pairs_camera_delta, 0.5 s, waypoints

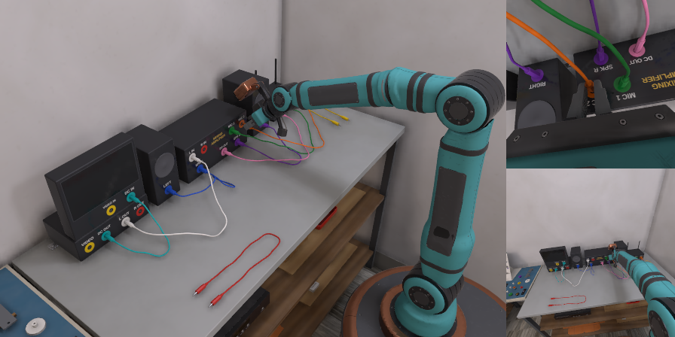R -13 -151 1623, -55 31 77, -61 48 -63, 13. Camera 955, -2 -80 -60

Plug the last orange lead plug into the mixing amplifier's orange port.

position x=-14 y=-5 z=+9 rotation rx=+0.1 ry=-0.2 rz=+0.1 grip=-13
